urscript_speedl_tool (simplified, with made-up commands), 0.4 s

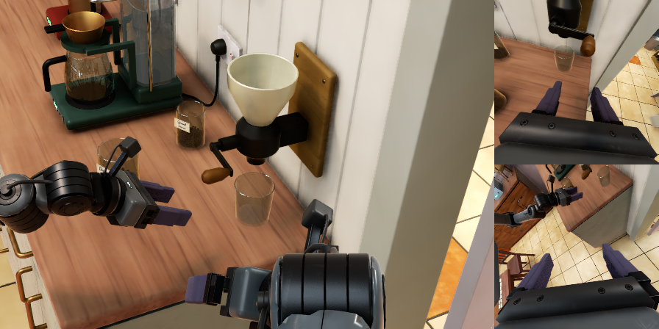R 24 637 564, -36 70 62, 92 36 13, 94. L -80 863 969, 73 52 44, 51 1 -86, 56. Camera 1013, 3 62 78, 100 -5 0

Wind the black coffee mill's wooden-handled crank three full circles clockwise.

right: speedl(in_tool([0.000, 0.000, 0.000, 0.00, 0.00, 0.00]), a=5)
right: rq_move(0)
left: speedl(in_tool([0.138, 0.019, 0.092, -0.15, -0.24, 0.09]), a=5)
left: rq_move(104)
